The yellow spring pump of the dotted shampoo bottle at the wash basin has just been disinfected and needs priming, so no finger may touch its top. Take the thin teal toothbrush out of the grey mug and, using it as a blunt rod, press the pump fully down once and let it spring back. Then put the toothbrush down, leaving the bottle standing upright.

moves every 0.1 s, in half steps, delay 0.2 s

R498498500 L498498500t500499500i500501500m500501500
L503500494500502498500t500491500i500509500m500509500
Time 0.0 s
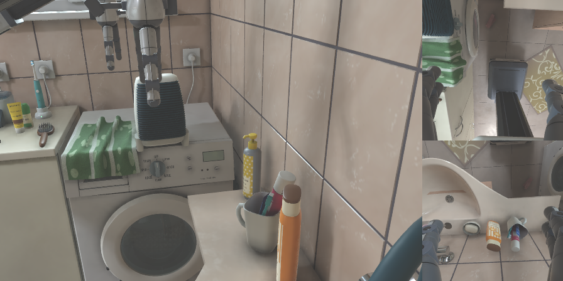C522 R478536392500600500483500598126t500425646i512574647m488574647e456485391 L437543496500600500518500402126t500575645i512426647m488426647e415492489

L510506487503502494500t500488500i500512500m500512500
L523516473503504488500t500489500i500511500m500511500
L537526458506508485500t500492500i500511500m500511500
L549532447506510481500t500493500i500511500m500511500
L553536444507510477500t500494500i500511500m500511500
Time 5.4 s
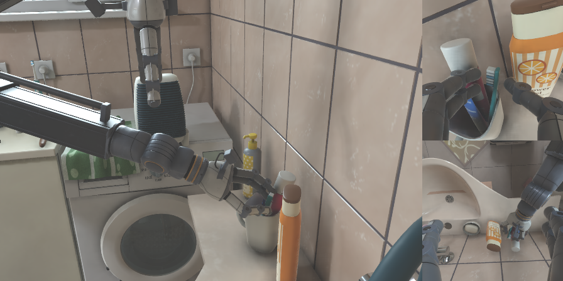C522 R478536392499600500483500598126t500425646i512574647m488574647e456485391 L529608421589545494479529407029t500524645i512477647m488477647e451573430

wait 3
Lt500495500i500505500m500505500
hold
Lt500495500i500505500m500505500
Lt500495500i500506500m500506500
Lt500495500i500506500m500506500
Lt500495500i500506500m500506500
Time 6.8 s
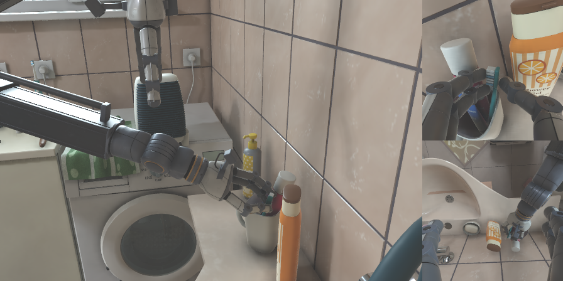C522 R478536392499600500483500598126t500425646i512574647m488574647e456485391 L529607421589545494479529407012t500517646i512485647m488490647e451573430

Lt500483493i500514495m500511494
Lt500477489i500517493m500515492
hold
L496492498
L498486496i500517493m500515492
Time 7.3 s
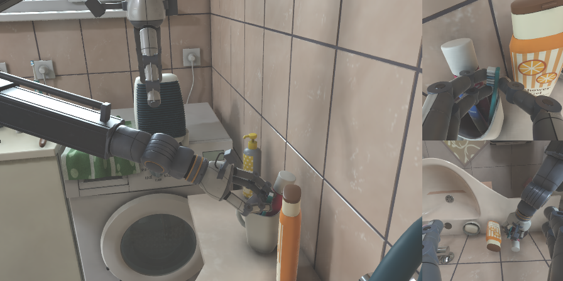C522 R478536392499600500483500598126t500425646i512574647m488574647e456485391 L529607421589545494479529407007t500515645i512488646m488493646e451573430

L501468492496500498500
L501448490493500495500
L501428490487500492500
L501414492481500492500
L498406500479500491500
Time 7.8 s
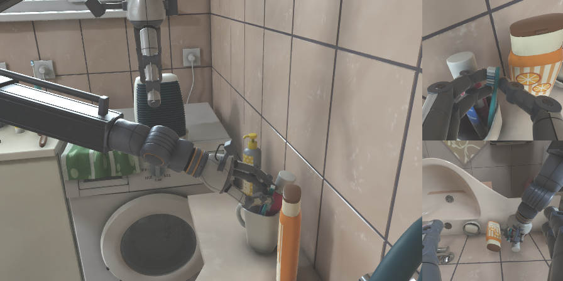C522 R478536392499600500483500598126t500425646i512574647m488574647e456485391 L530601420590543492480526406007t500515645i512488646m488493646e451570429

L495404507479500489500
L487406521479498491500
L479412538481494494500
L475422559484490498500
L475430578488488501500
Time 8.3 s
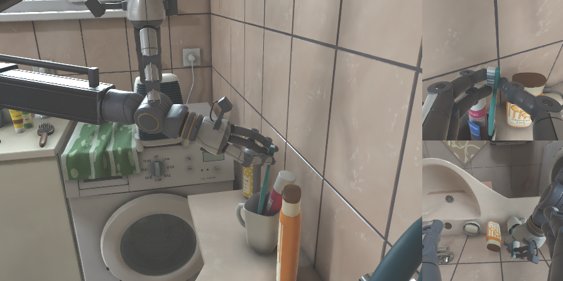C522 R478536392499600500483500598126t500425646i512574647m488574647e456485391 L529578421593534487482511402007t500515645i512488646m488493646e448555433

L481436590492488503500
L489438595494488501500
L498442598496488500500
L502446601498490498500
L506448603500490496500
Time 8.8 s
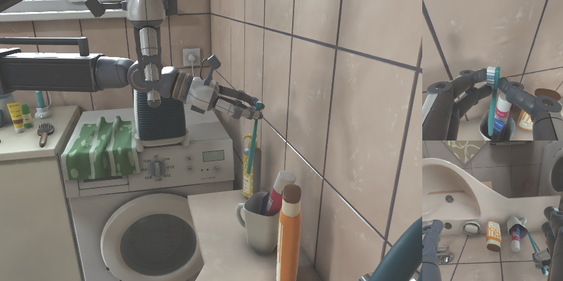C522 R478536392499600500483500598126t500425646i512574647m488574647e456485391 L525563439594534492491502400007t500515645i512488646m488493646e442541447

L506452603500490496500
L508460606499490494500
L507470608499490492500
L507480608501488492500
L504494603499488494500
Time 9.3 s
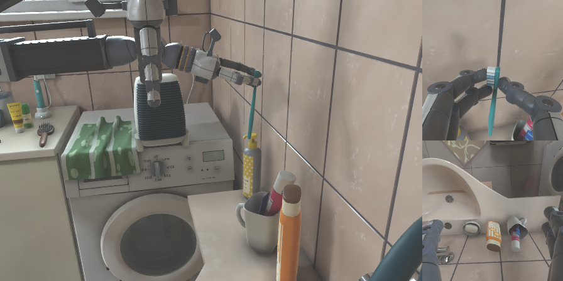C522 R478536392499600500483500598126t500425646i512574647m488574647e456485391 L526552465595531500499501400007t500515645i512488646m488493646e443533464

L502504587499490494500
L500508564499492494500
L498506536
L496502516
L498498504500498500500m500514494
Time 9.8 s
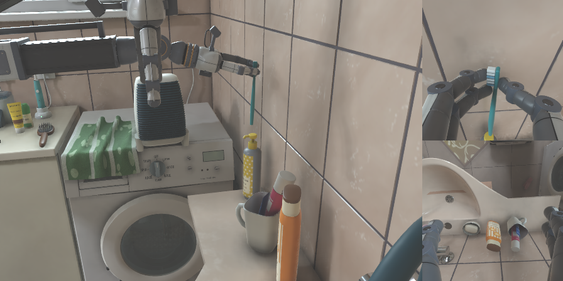C522 R478536392499600500483500598126t500425646i512574647m488574647e456485391 L528551490596525508509500400007t500515645i512488646m488493646e444535480

hold
hold
hold
L496500498t500477489i500518492m500516492
L498506498t500476487i500519491m500517491
L501514494i500520491m500518491
